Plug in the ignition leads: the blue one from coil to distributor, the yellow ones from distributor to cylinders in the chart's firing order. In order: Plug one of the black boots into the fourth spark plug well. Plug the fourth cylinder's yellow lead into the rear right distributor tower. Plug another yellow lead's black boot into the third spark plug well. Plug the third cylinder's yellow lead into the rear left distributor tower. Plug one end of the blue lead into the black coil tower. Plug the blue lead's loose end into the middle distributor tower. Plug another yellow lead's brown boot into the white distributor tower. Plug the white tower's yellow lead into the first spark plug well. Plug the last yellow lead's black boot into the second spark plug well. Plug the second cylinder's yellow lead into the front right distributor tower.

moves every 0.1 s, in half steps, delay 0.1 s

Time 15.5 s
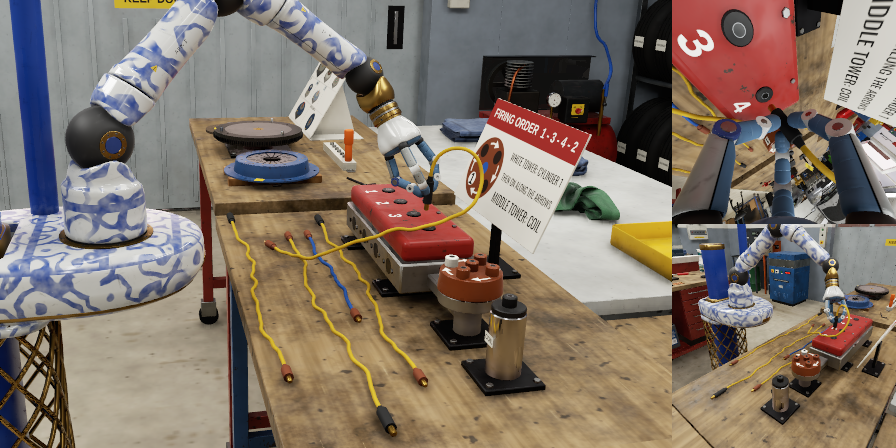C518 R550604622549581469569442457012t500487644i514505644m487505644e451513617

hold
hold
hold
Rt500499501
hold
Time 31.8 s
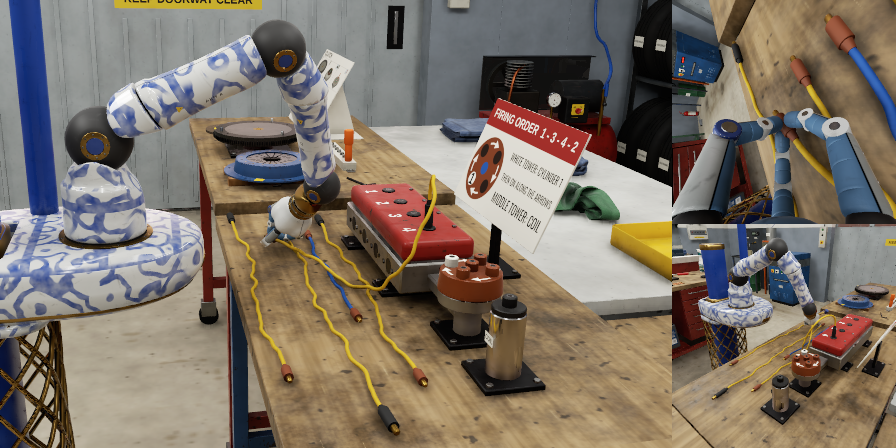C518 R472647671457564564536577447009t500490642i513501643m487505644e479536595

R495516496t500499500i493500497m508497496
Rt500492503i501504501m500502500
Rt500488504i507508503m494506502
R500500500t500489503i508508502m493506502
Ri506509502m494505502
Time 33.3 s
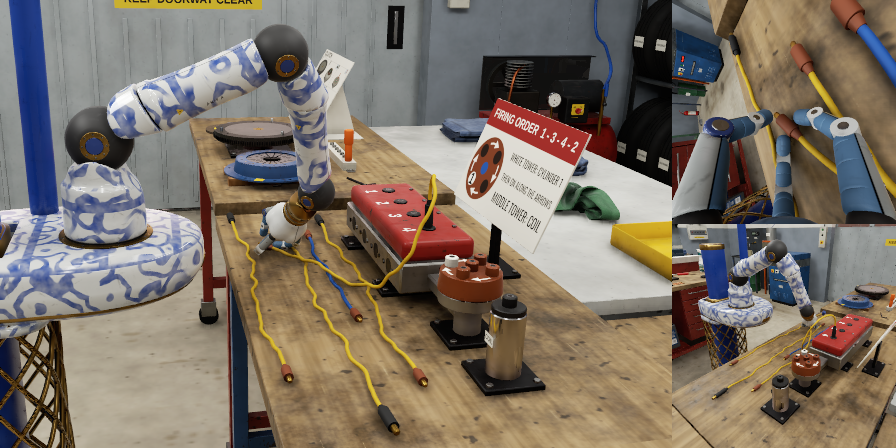C518 R470649670457564564536577447030t500477646i520510646m480511646e480538594

R516464498i500501500m501500500
R530464497i500497500m502498500
R533472497
R528482496
R517490499
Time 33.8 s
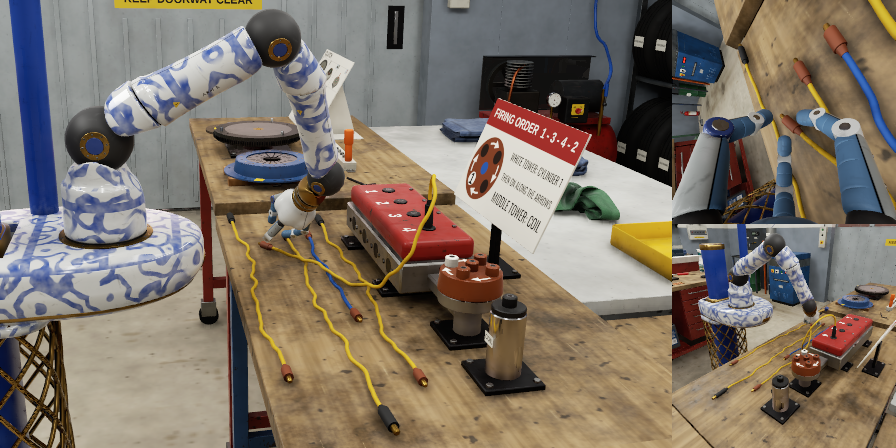C518 R475641669457564564536576447032t500477646i520513647m479513647e477532594

hold
hold
hold
R486510501500492500500
R471518505500486500500
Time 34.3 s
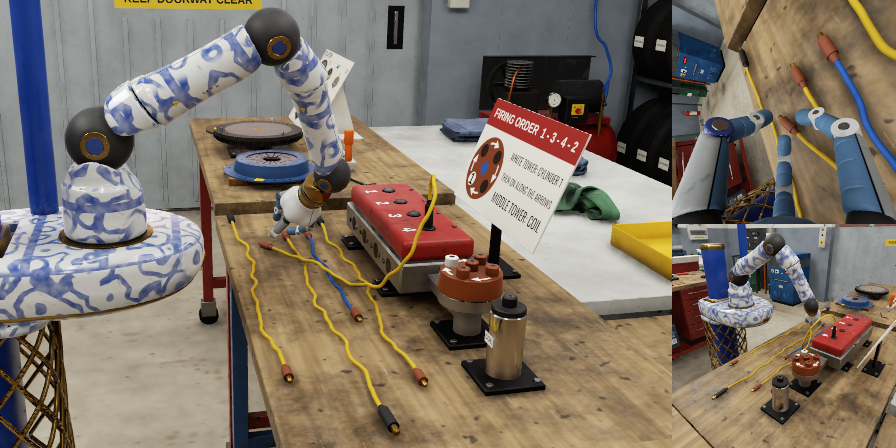C518 R477640669457564563536577447031t500477646i520512647m480512647e476531594

R466524506500484500500
R471530505500484500500
R482532503500490500500
R491530502500496500500
R497528500
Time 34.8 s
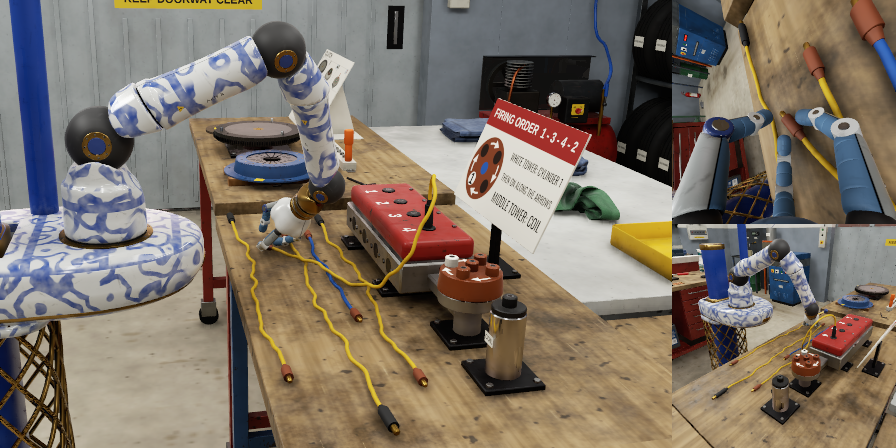C518 R470648670449564557542577452031t500477646i520512647m480512647e479537599

R499526498
hold
R497512502i501506501m499505501
Ri501510502m498507502
Ri501511502m497508502
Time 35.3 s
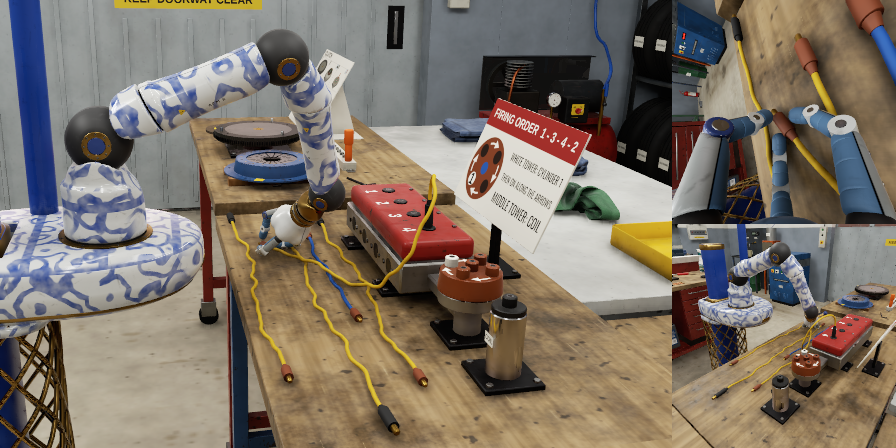C518 R470651670449564557543577452026t500477646i520504645m481504645e480540599

Ri502513503m497509503
Rt500503500i498508503m502508503
Rt500503499i497506501m504505501
Rt500507497i491502498m509502498
Rt500512495i485499494m515498494
Rt500508497i489501497m511500496
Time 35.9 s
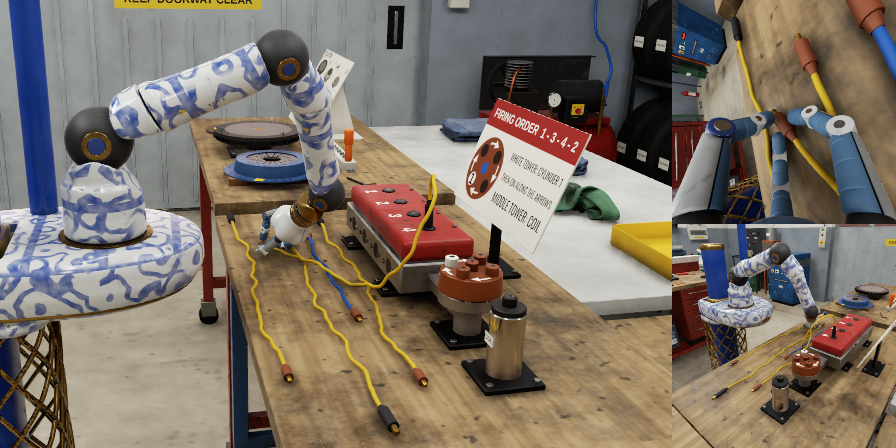C518 R470651670449564557543577452019t500480645i516503643m484503644e480541599

Rt500508497i488499496m512499496
Rt500508497
hold
Rt500508497i488499495m512499495
Rt500509496i487499495m513498495
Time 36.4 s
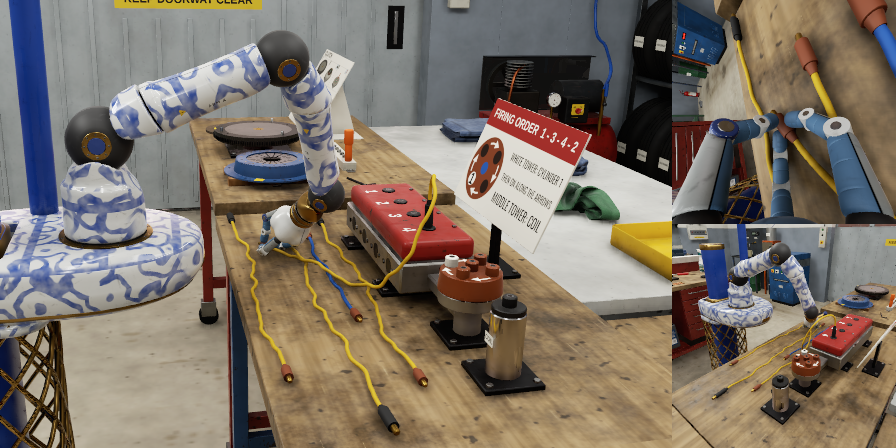C518 R470651670449564557543577452013t500484644i513502643m487502643e480541599

hold
R498494501
R498468501
R499440493499498498500t500507497i487497494
R502422473495492494500
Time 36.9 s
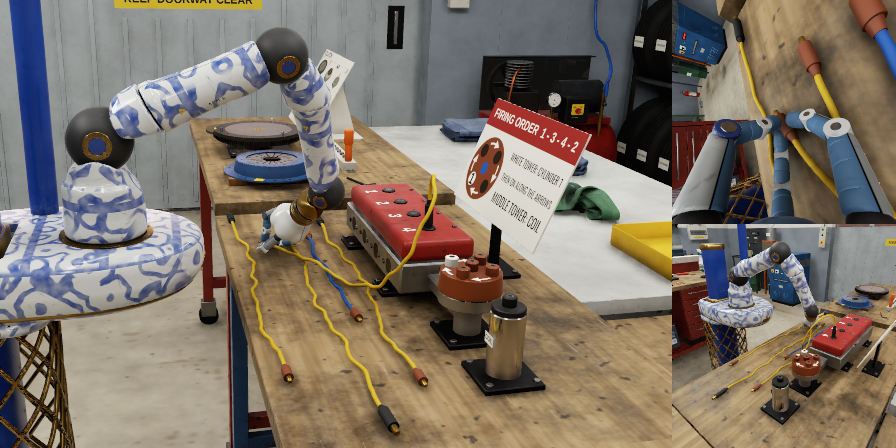C518 R470648670449564557543577452010t500489643i513504644m487504644e479538599

R505420454491486492500
R505426435489480489500
R507434421487476487500m514496493
R507440414489472486500
R507450411490468487500
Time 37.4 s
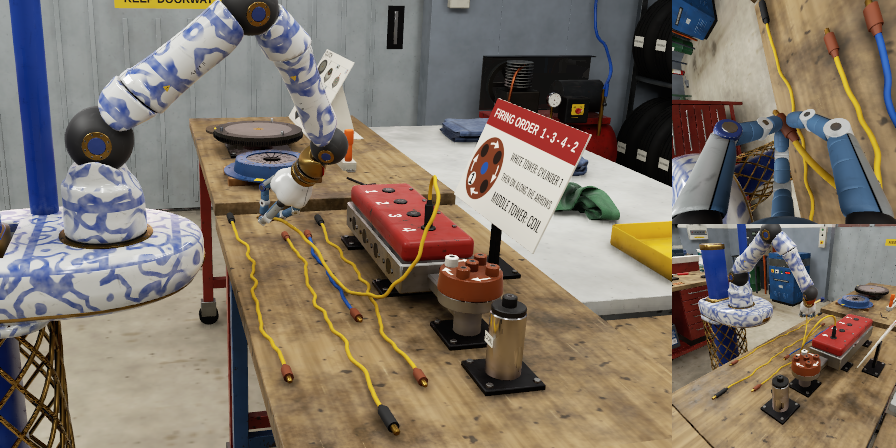C518 R470628656449573545557568453010t500489643i513504644m487504645e466517596

R509460410493464488500
R509468410493464488500
R507472408494464489500
R507472408496462488500
R510472409496462488500
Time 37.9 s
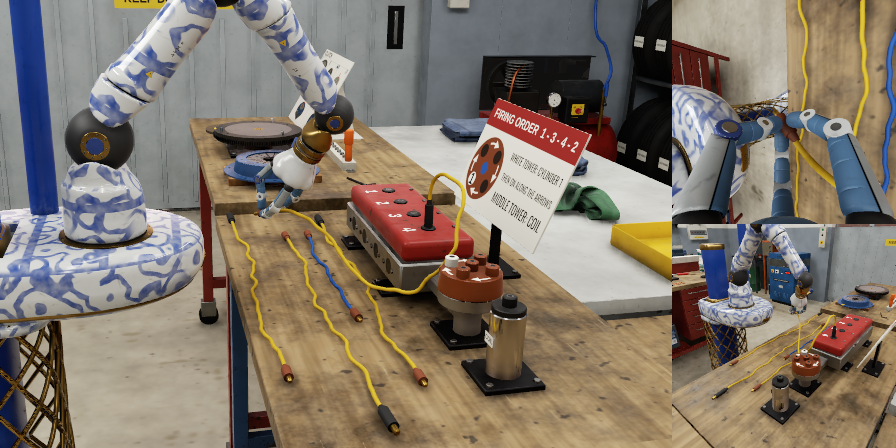C518 R472618630449582524577557470010t500489643i513504644m487504645e455507590

R512472407496464488500
R515472408496464485500
R519468407498464484500
R526466406498466484500
R533466406498468481500
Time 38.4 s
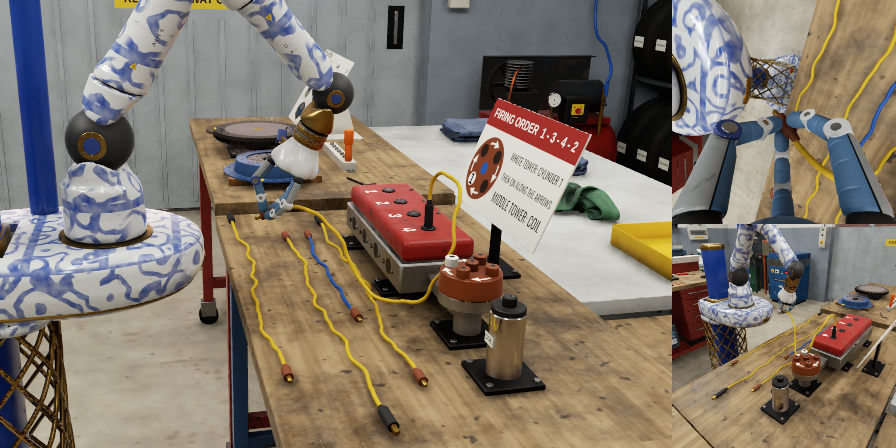C518 R476610604456590505590544498010t500489643i513504644m487504645e445500584

R539464409500470480500
R541462413501472479500
R548462415501474479500
R552462417504476479500
R554462420506478478500
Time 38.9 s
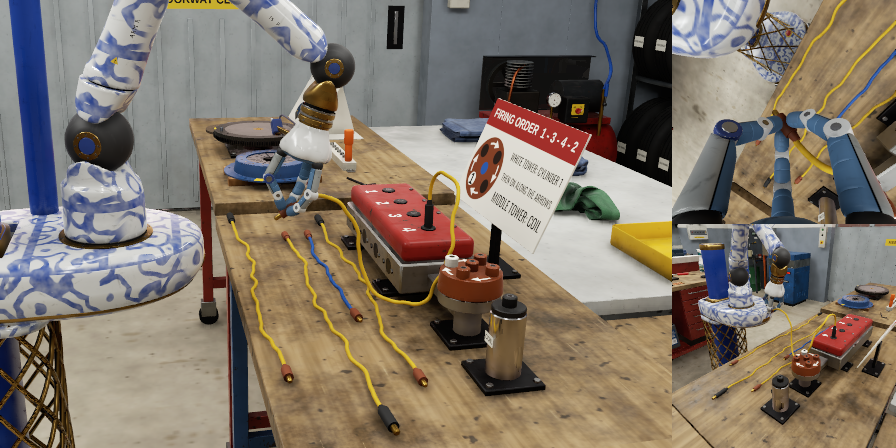C518 R485601581472596497594528521010t500489643i513504644m487504645e435495579

R558460425504480476500
R559460426504482476500
R562462427507482477500i486496493
R567464430509482475500
R574466443511484471500
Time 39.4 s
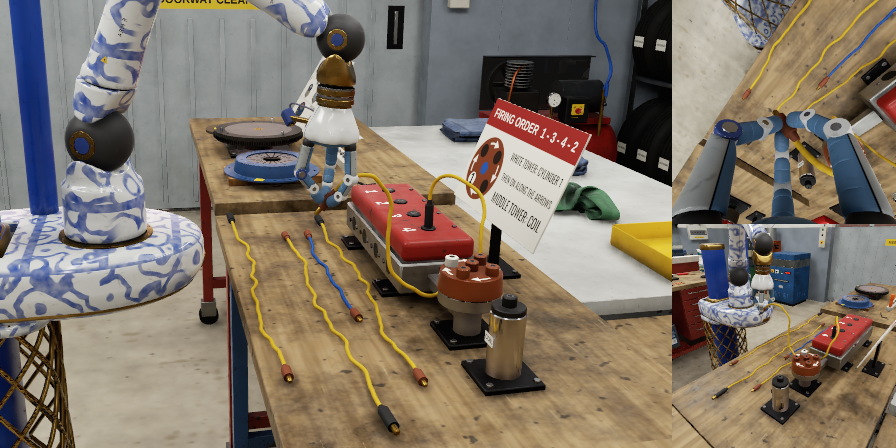C518 R503589558496600499591504542010t500489643i513504644m487504645e433495574

R582470462514486469500
R587474481516488468500
R592480502518490468500
R596488519520492467500
R596494529521494468500i487495493e529522465
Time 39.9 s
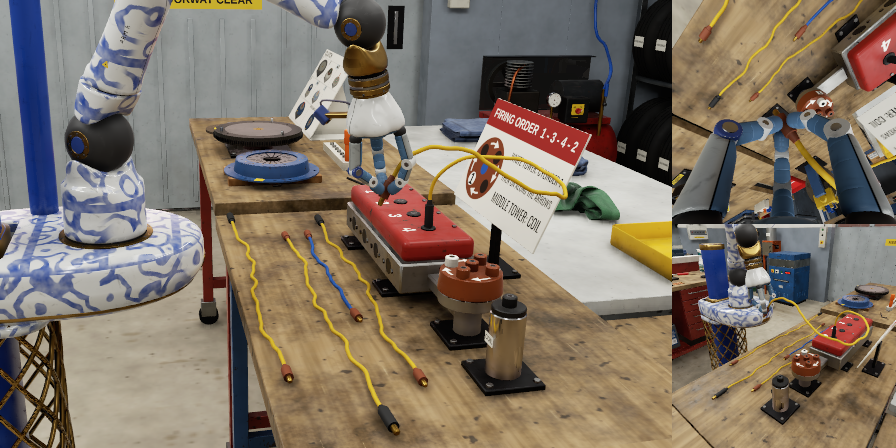C518 R524581548520597512582477552010t500489643i513505644m487504645e439499566

R596504532522496470500
R595522528519494473500
R592540525516494478500
R586556520514494482500
R575566515510494487500
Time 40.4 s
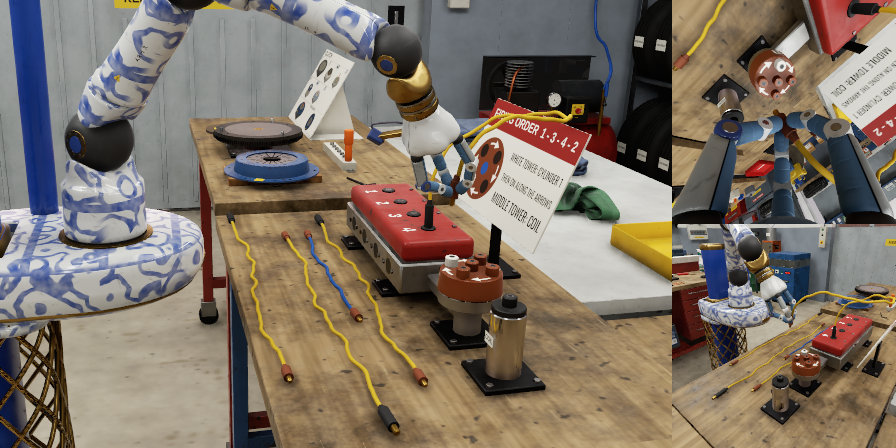C518 R554584556544584531568446550010t500489643i513505644m487504645e451509556

R561570516508496491500
R544566521505498494500
R530558520
R517544519
R509522511
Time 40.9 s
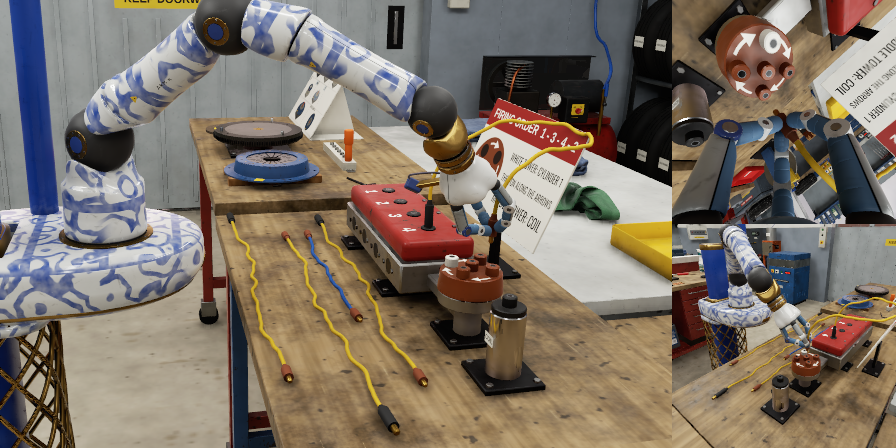C518 R570601559548579538562439549010t500489643i513505644m487504645e465523551

hold
Ri487494493
hold
hold
R498504501500500497500i487495493
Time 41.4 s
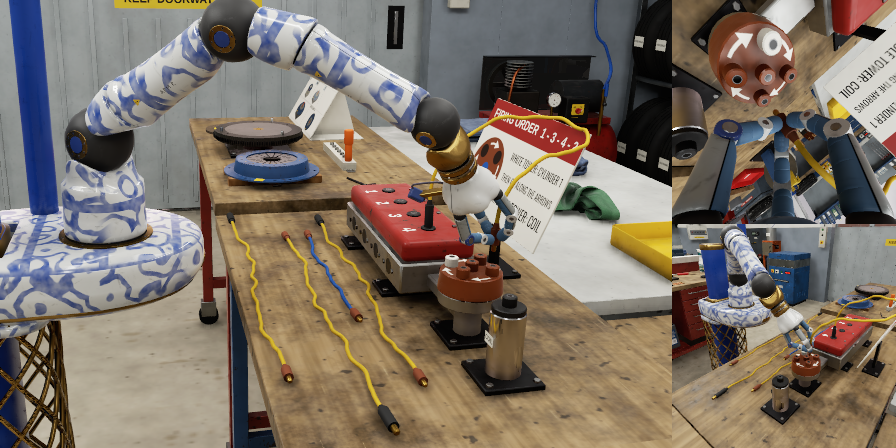C518 R571604561549579538562438548010t500489643i513504644m487504645e466525551

R497510500501500492500
R497512500500500490500
R497514500500500490500
R497516500500500490500
R496518498501500492500
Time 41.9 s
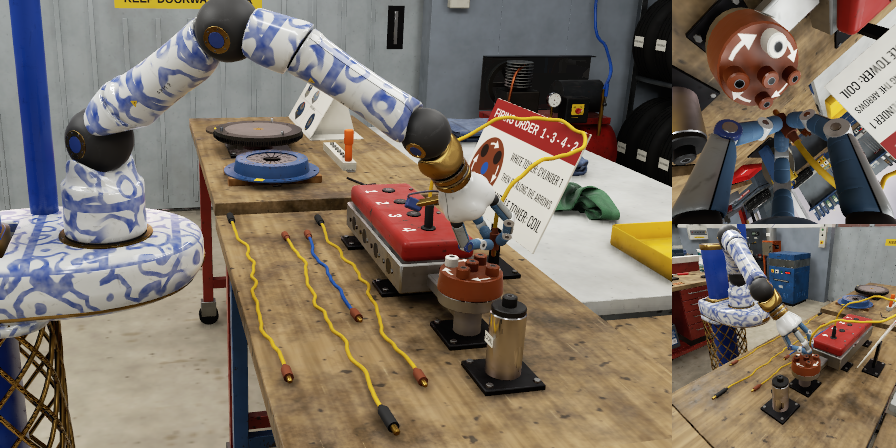C518 R571607560554575537558435548010t500489643i513504644m487504645e464525548

R497516500501500494500
R498514501t500503498
R500512500
hold
Rt500503499
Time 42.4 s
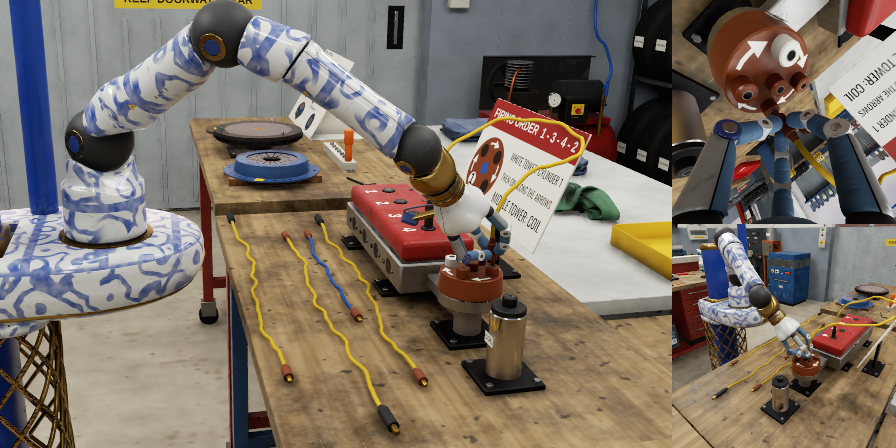C518 R570611560557573538555432548010t500489642i513504644m487504645e464526544

hold
hold
Rt500504499i486494493m515496492
R501504502t500505498i486494492
hold
R500508503t500504498m516495491
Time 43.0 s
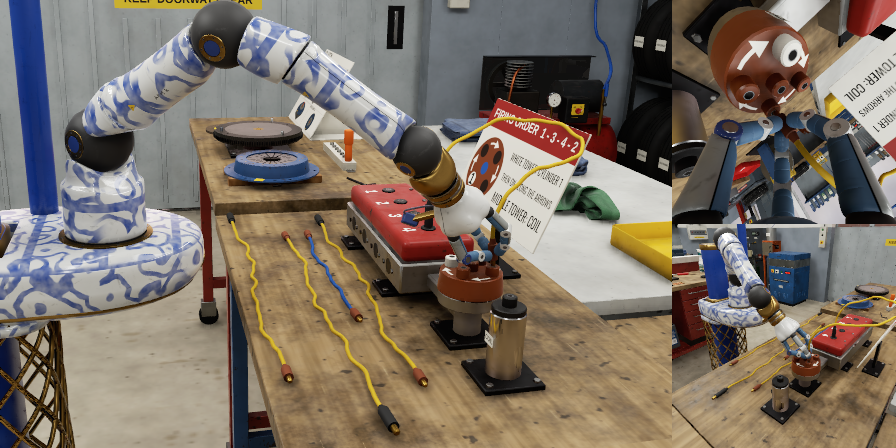C518 R570611560557573538555432548010t500489643i513504644m487504645e464527544

R501510504496500498500
R499510506492500496500
R501508504498498501500m515494492
R504508499510498510500
R506508501509500511500
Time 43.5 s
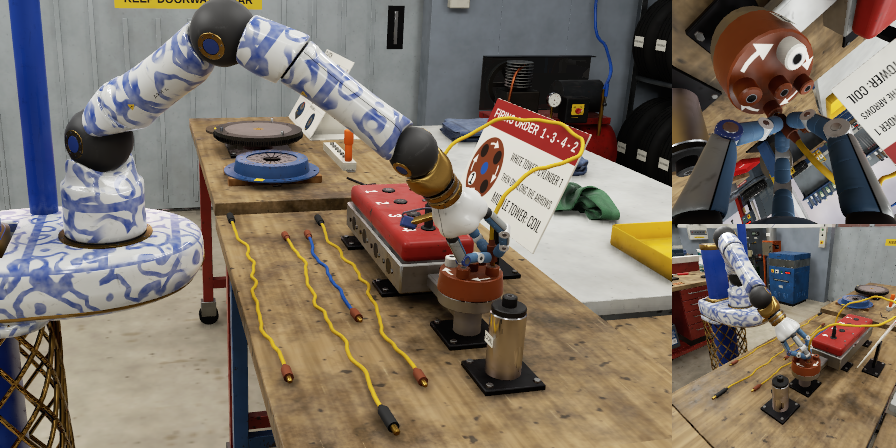C518 R570612560558573536555433550009t500490642i513504644m487505645e463526545

R504506505496500505500
R501506507493500498500
R498506504501500492500
R498506501505500491500
hold
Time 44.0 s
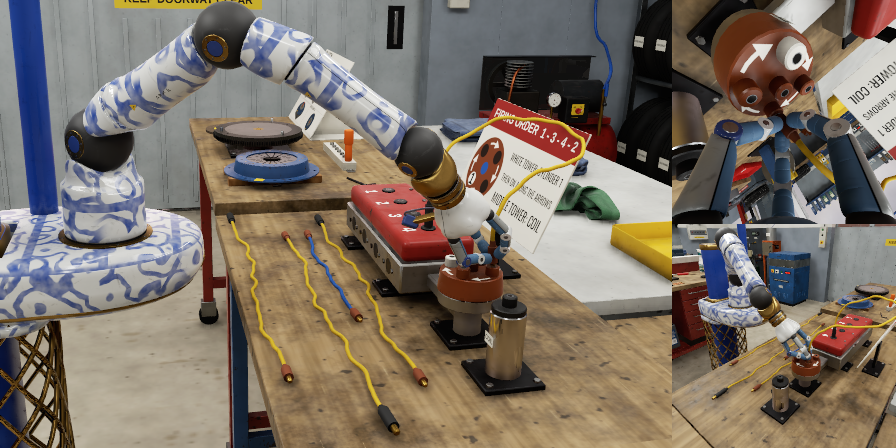C518 R570613560557574537556433549009t500490642i513504644m487505645e464527544

hold
Rm515495492
R501502502t500502500i493497497m507497497
R500500500500498503500t500499500i500500501m500500501
R503494500494500512500i501500500m499500500
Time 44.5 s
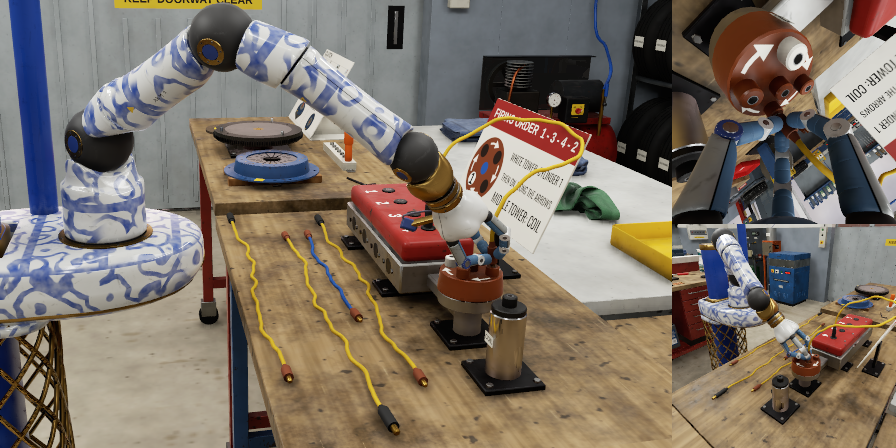C518 R570613560558572538554431548010t500490643i513504644m487505645e463527543

R507488502487500520500t500498500i501501500m499501500
R509482505484500522500t500497500i501501499m499501499
R508480504483500523500i502501499
R508480504483500523500m499501499
R508482504483500523500t500499500i501501500m499502500
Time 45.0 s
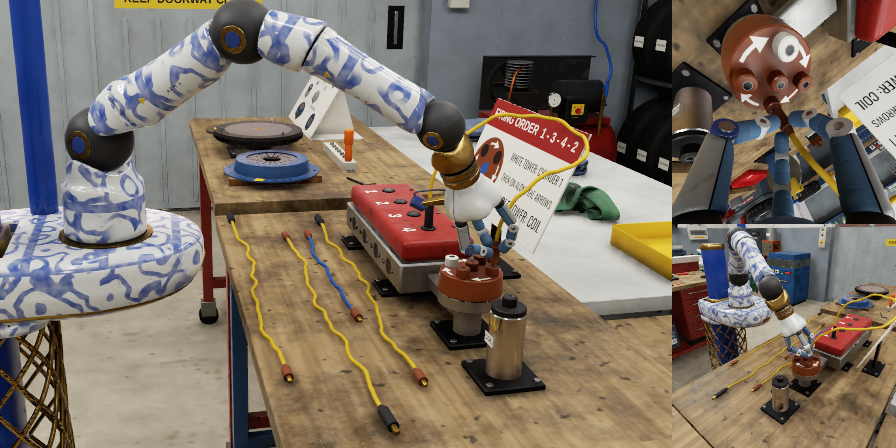C518 R571609560543586529565449556015t500486643i516506644m484506645e469526555

R510484503483502523500t500496502i502503501m498503501
R508486504486502521500t500494503i502504502m498504502
R504492502491500512500t500494503i502504502
Rt500496502
R500498500498500501500m499501500
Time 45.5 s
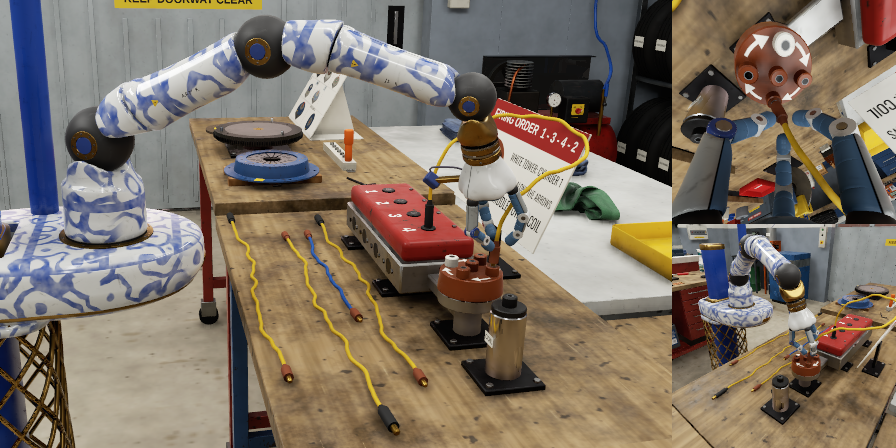C518 R572606561528594518573467560025t500480646i518510646m482510646e476533565

Rt500501500i498500500m502499500
Rt500504500i496498500m504498500
hold
Rt500504500i496498500m504498500
Rt500504500i496498500m504498500
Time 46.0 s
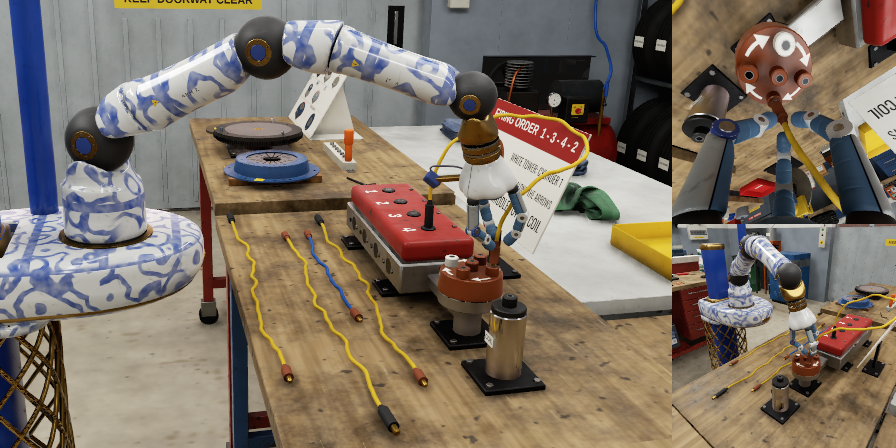C518 R572606561527595518573468560019t500483646i515509646m485508647e477533565

Rt500504500i496498500m504498500
Rt500504500i496498500m504498500
Rt500502500i498499500m502499500
Rt500507497i491494495m510494495
Rt500517491i479488486m522488485
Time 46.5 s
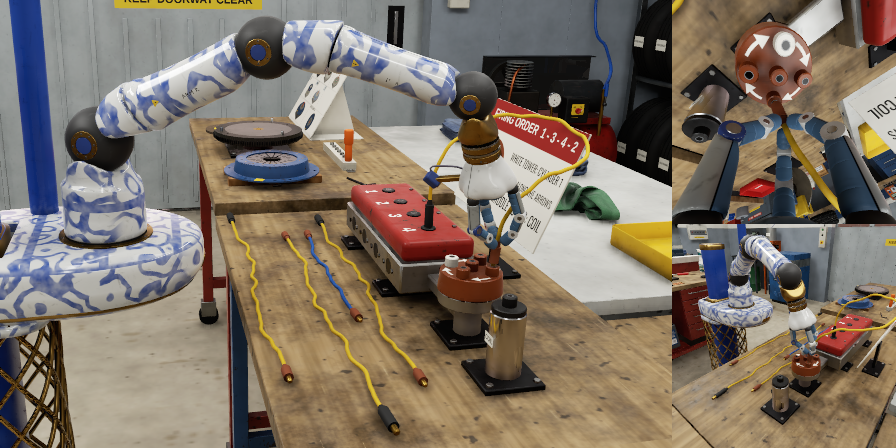C518 R572606561527595518573468560008t500488646i510506646m490506647e477533565

R499502498t500517490i478487484m522487484
R495508496t500512493i483491489m517491489
R491516495t500508496i488494493m511494493
R495528496t500504498i493496496m507496496
R497538500t500505498i491495496m508495496
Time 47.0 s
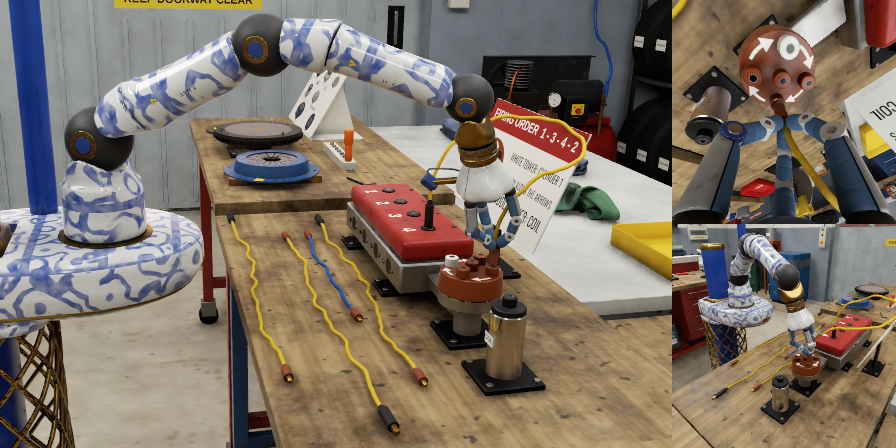C518 R571607560528594518573467560005t500491645i510506645m491505645e476532565

R501542502t500505498i490494495m510494495
R499544498t500505498i490492495m511493494
R498546497t500505497i489491494m512492493
R498542497t500504498i488489494m513490492
R504536499t500502500i486487492m515489491
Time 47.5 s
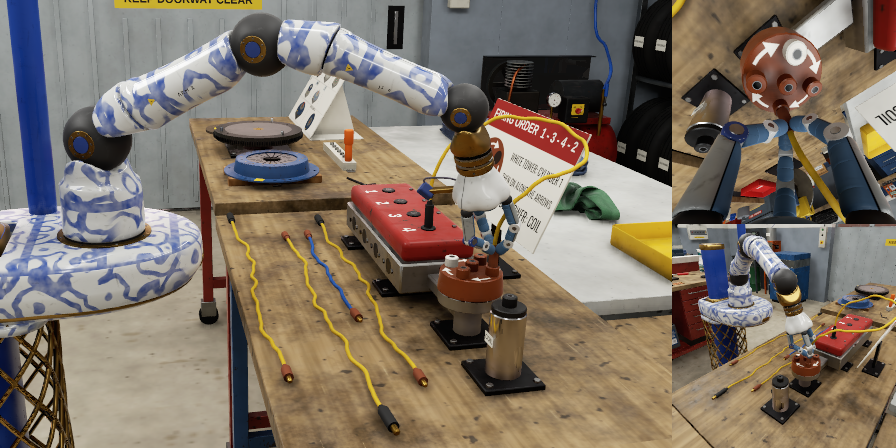C518 R570610560529594518573466560005t500497641i510511646m490509646e476532564

R510536500t500503500i485486491m516488491
R511536504i484486491m517487490
R511536507t500504499i483485489m518487489
R506536508t500505498i482485488m519487488
R502536509t500506498i481485488m520486487
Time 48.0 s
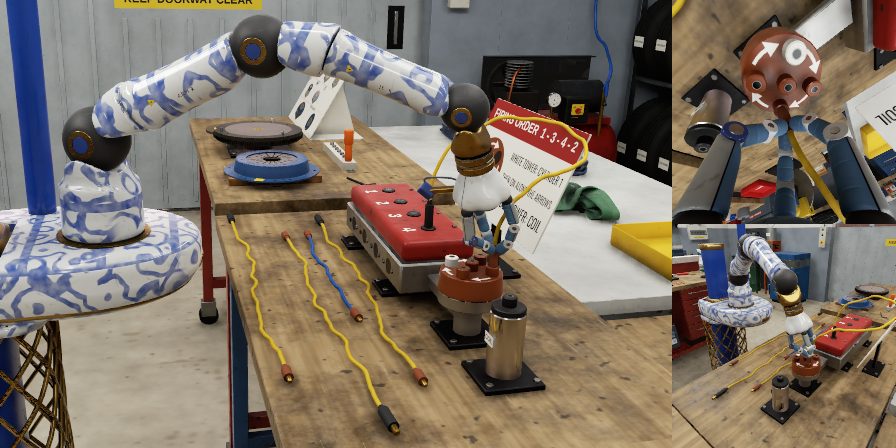C518 R571610560529594518573467560004t500496641i510510646m490508646e476533564

Rt500507497i480484487m520486486
Rt500508497i479483486m521485485
Rt500508496i478483485m522485484
Rt500509496i477482484m523484483
Rt500510495i476482483m524484482
R502524506i475481482m525483481
R501512504t500511494i475481481m526483480
R501502502t500512493i474481480m527483479
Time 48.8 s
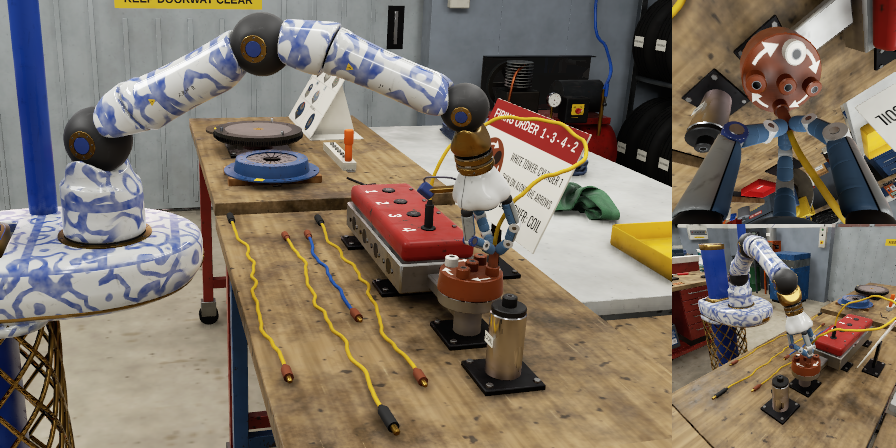C518 R570610560529594517573467560004t500496641i510510646m490508646e476532564

R499494498t500514492i473481479m528483478
R497494500t500515491i472481478
hold
Rt500508495i480486485m521490485
Rt500494501i497496495m504499496
Rt500483504i509503500m492507501
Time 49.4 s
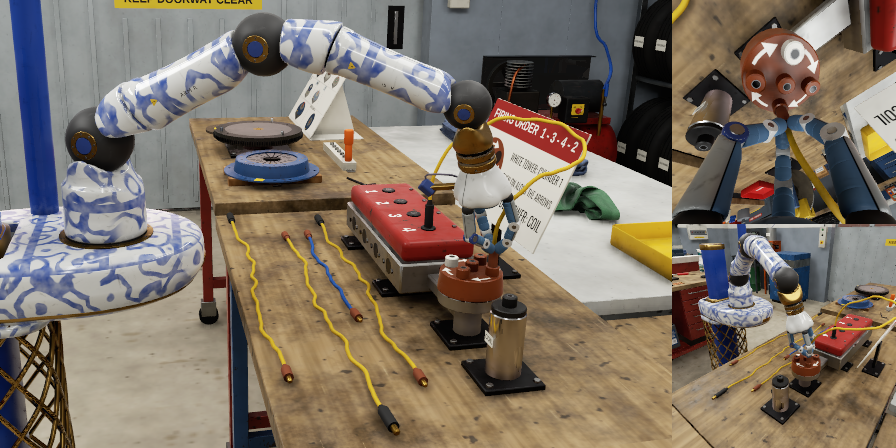C518 R570609560527595518573468560003t500495643i509508646m490504646e476532565

Rt500482504i511504500m490509501
Ri511505502m489509502
Rt500496501i505503501m495504501
Ri501501500m499500500
hold
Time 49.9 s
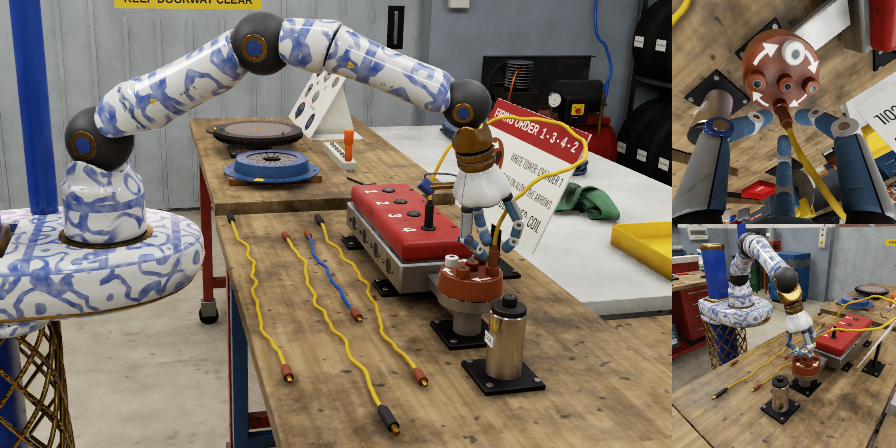C518 R570609560527595518573468560032t500476647i521512647m479512647e475531564

hold
R487482490
R471460479
R454442470
R443436463498498501500
R437444458489490506500
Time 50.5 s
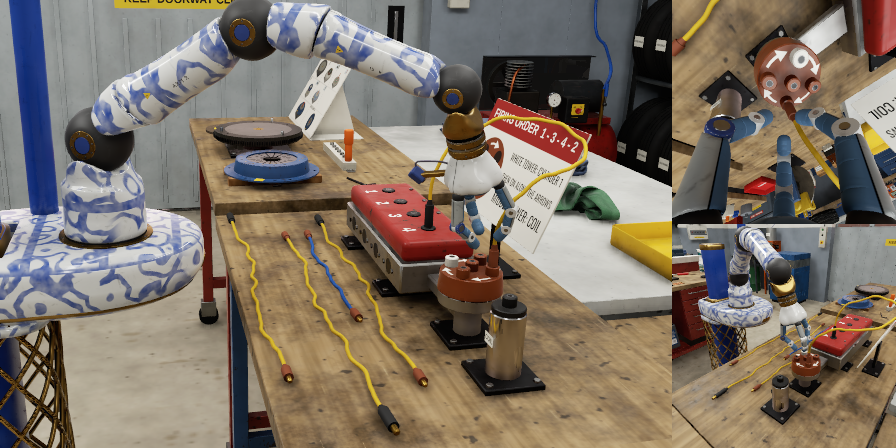C518 R564601556528595518573468560031t500477647i520512646m480512647e470524563

R435456455481482507500
R435470455476480508500
R435476455473478511500
R437480458471476512500
R437482458471476512500
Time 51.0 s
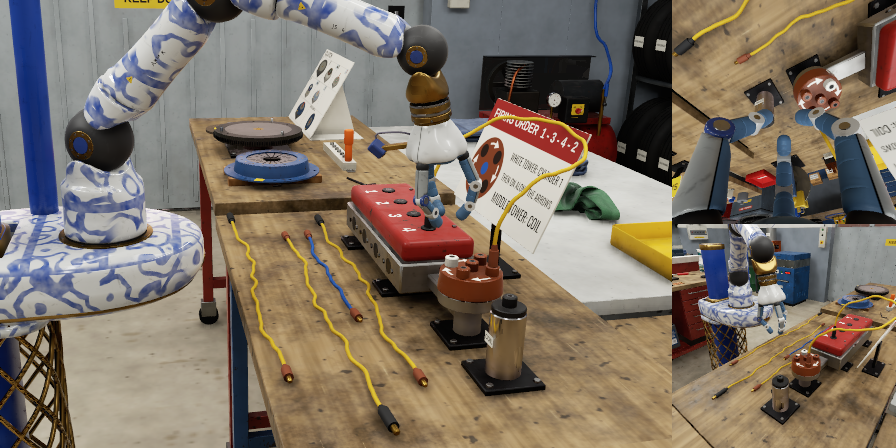C518 R546590544520598504564483575031t500477647i520512646m480512647e457511564

R441486457473476511500
R446492456472476509500
R450502458472478509500
R457508460473478511500
R462516461471478512500
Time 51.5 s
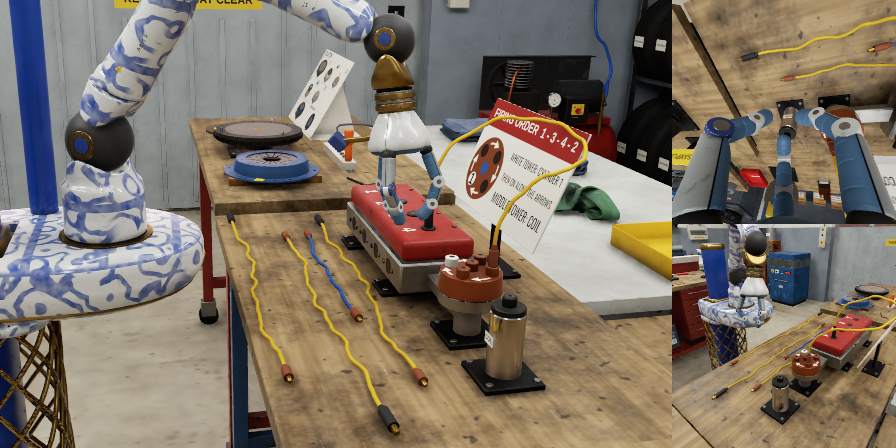C518 R530588531513597482546510588031t500477647i520512646m480512647e448503568

R468524462470476510500
R473532462472476509500
R479540463473478508500
R486550463473478508500
R489556463472478509500
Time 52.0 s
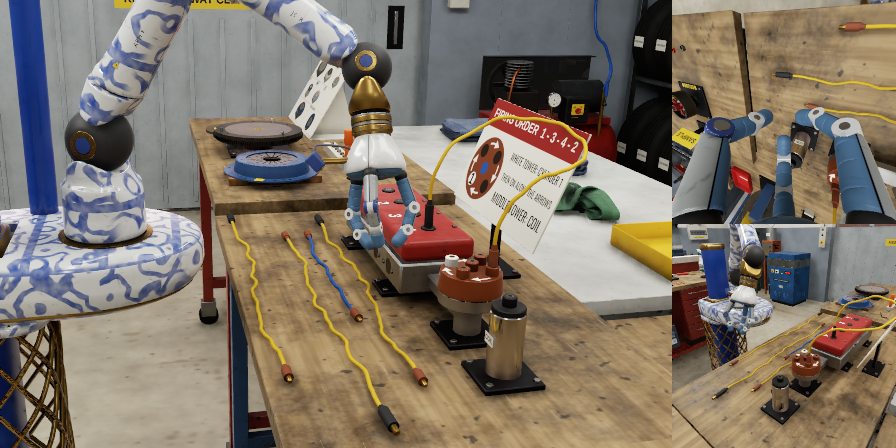C518 R521595520511591460524537590031t500477647i520512646m480511647e446502570

R492560463472478509500
R495564464472478509500
R495564464472478509500e551536534
R493564462473478508500e557544544
R493564462473476508500
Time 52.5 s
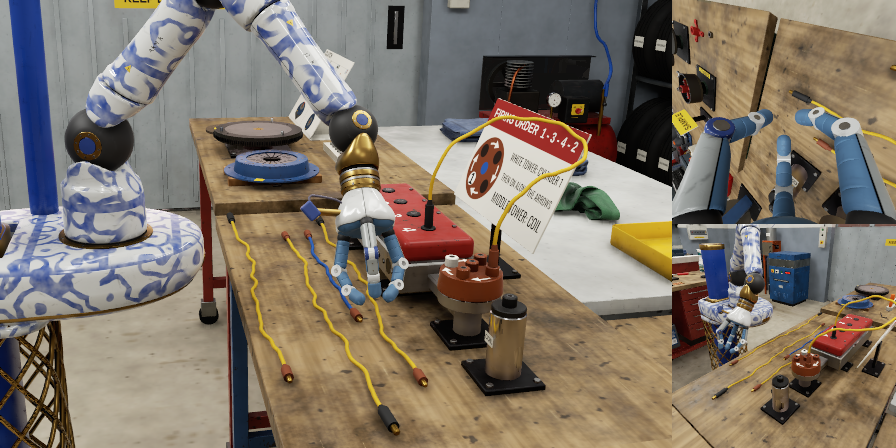C518 R519612508514578440501561579031t500477647i520512646m480511647e457508575

R493566465473478508500
R494570472478482507500
R497570480484488505500e568606579
R499564488491494502500e544576531
R499554496
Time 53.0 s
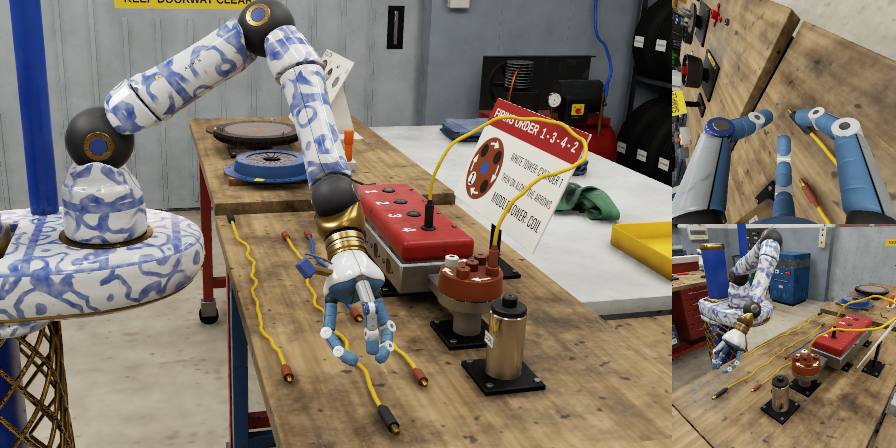C518 R518631500521566428482575563030t500477647i520512646m480511647e476530593

R500532500
hold
hold
hold
hold
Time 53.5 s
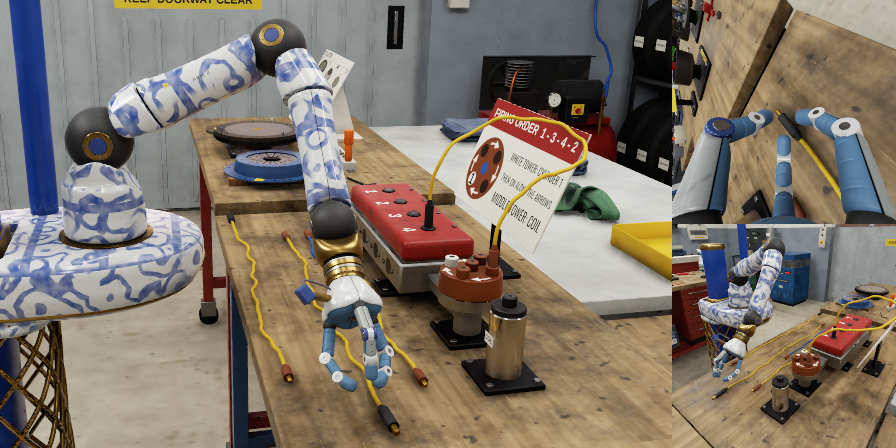C518 R518638499521565427482576562030t500477647i520512646m480511647e479536592

R500500500
R508506497
R524516489
R535526486498498501500
R534532489
R525534490
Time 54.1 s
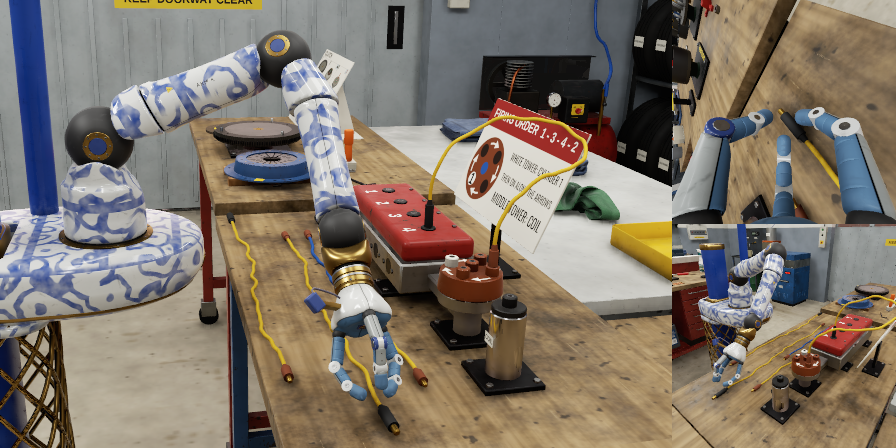C518 R523642497521565427481576562030t500477647i520512646m480511647e482542592

R514532495
R506530498
R503526500
R501520502
R500516500t500503500i499502501m502503501
